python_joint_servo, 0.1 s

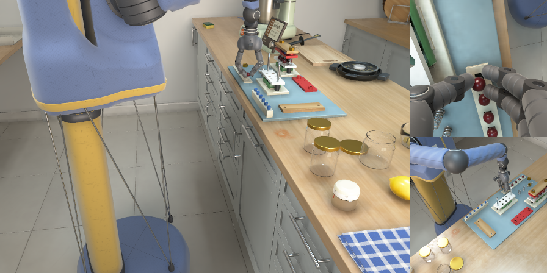R joints 108 10 -117 109 -62 8 40, 650 85 983, 1 0 -100, -85 53 0, 10, tips 0 -17 176, 15 13 177, -15 17 178. Torso joints 776. Base. Camera -199 -1279 1518, 37 80 -48, 91 -42 0
arm.servo_j([1.879, 0.170, -2.044, 1.906, -1.081, 0.144, 0.692])
arm.gripper.move(0.010)
arm.move_thumb(0.000, -0.017, 0.176)
arm.move_index(0.015, 0.013, 0.177)
arm.move_middle(-0.015, 0.017, 0.178)
torso.move(0.776)
base.move(0.000, 0.000, 0.000)

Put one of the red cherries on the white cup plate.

arm.servo_j([1.940, 0.192, -2.026, 1.911, -1.104, 0.208, 0.691])
arm.gripper.move(0.007)
arm.move_thumb(0.000, -0.016, 0.175)
arm.move_index(0.015, 0.014, 0.177)
arm.move_middle(-0.015, 0.015, 0.177)
